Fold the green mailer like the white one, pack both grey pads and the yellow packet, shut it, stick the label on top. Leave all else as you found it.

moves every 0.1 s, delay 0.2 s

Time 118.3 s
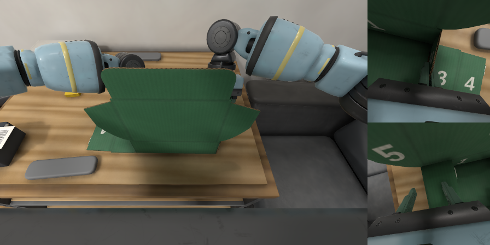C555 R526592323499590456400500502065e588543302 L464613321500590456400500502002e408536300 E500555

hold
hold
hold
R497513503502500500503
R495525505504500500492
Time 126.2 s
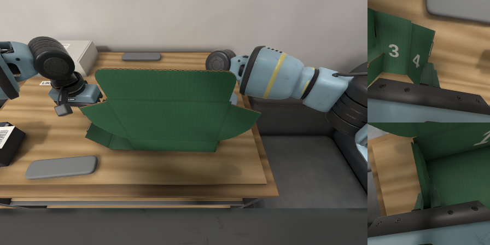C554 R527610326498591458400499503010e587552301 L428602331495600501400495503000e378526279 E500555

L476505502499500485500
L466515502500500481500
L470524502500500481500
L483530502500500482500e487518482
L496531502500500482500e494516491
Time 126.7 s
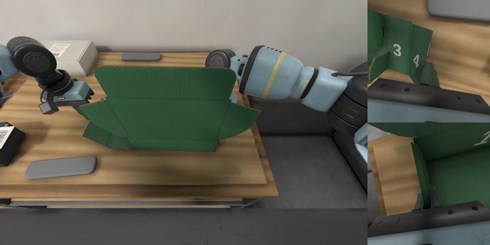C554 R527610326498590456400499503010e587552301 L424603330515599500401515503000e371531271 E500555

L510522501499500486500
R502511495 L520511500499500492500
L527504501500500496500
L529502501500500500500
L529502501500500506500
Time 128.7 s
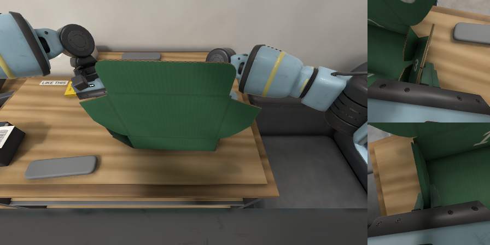C554 R527609326498589455400499504010e586552302 L448597327518591464402518496000e390528290 E500555

L522501500494502507500
L520503501495501507540
L521504501494500506536
L524504500494500505540
L526506500494499502540
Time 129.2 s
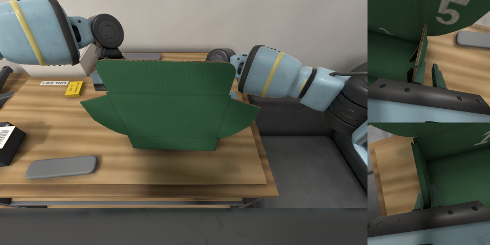C554 R527610326498589454400499504010e586552302 L457593327505591459400506502018e403525297 E500555

L526507500495498498540
L521507501495497496540
L517506501495497495540
L515505502496497495540
L515505502496498495540
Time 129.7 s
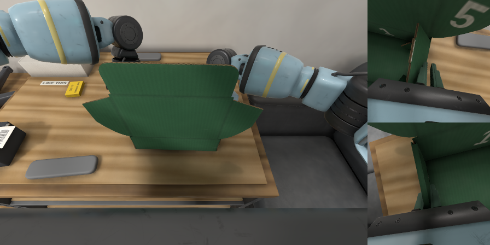C554 R528610326499589455400500504010e587552302 L463593327494591458400496505009e411524301 E500555

L516505502496498495540
L516505502497498495540
L516505502497497494540
L516505502497497494540
L516505502497498494540
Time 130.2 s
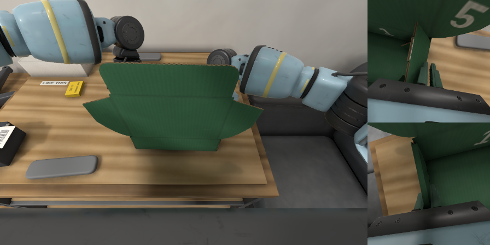C554 R528610326499590456400500504010e587552301 L463593326493590457400495505006e412524301 E500555

L516505502498498494540
L516505502498498494540
L515505502498498494540
L516505502497498495540
L516505502498498495540
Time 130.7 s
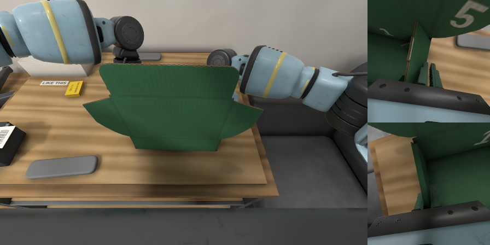C554 R528610326499590456400500504010e588552301 L463593326494590457400495505006e412525301 E500555

L518510503499498494540e504505502
L521522504500498494540e508509504
L522532507503497494540e506515504
L518538512506497494540
R500502505500499500500 L500500505498500500505
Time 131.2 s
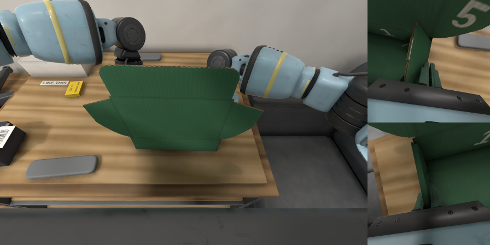C554 R529610327499590457400500504010e588552302 L464594326493590457400495505003e413524301 E500555

hold
hold
hold
hold
hold
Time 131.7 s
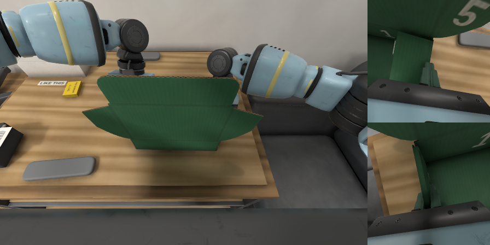C555 R528610326499591459400500503010e588551300 L464595326491590457400493507000e413524300 E500555

hold
R499505499 L502499505499498496510
R499507499 L503496509498496493538
R499508499 L505496507498497494500
L506499503498499498540
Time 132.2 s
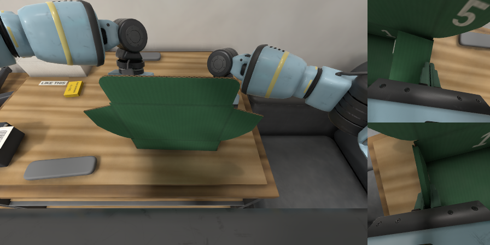C555 R529610327499591459400501504010e588551301 L464594327494590458400496505008e412525301 E500555

L509501501499500499529
L509502501e507498502
L505503501
L502503501
hold
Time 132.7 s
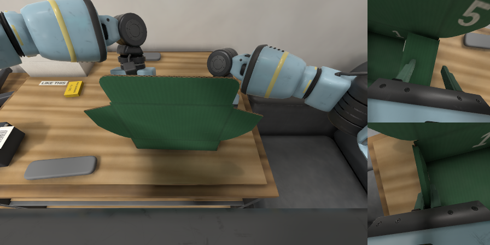C555 R529610327499591459400501504010e588552301 L468593328500589455400501502065e414525301 E500555

hold
hold
L502513502501500500503
L504525504504500500492
L503529507506500500500
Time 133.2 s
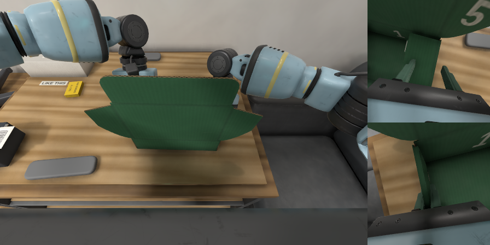C554 R529610327499591459400501504010e588552301 L469594328500590455400501502065e415526302 E500555

L499526509508500500486
L496525508508500500500
L497525508508500500494e496505499
L497523507507500500500e498504500
L498521507507500500491
